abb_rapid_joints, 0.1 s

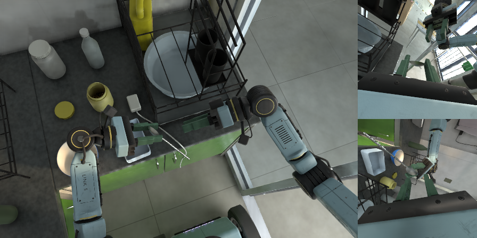R joints 35 9 -24 95 79 -75 16, 478 36 1123, 7 94 -33, -45 33 83, 34. L joints 40 24 -22 70 -73 90 -54, 502 121 1072, -13 -95 -27, -92 1 38, 38. Torso joints 400. Camera 287 173 1824, 29 -16 -94, -33 -94 6
T_ROB_R: MoveAbsJ [35.2,9.2,-23.9,95.2,79.2,-74.9,15.8], vmax, fine, tool0;
T_ROB_R: g_MoveTo 33.6;
T_ROB_L: MoveAbsJ [40.4,23.9,-21.9,69.9,-73.2,90.4,-53.5], vmax, fine, tool0;
T_ROB_L: g_MoveTo 37.8;
Set_torso [399.6];

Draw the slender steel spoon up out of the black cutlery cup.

T_ROB_R: MoveAbsJ [37.3,9.6,-27.6,92.3,78.7,-77.0,5.8], vmax, fine, tool0;
T_ROB_L: MoveAbsJ [39.8,24.3,-22.1,70.3,-73.2,90.5,-53.6], vmax, fine, tool0;
T_ROB_L: g_MoveTo 0.0;
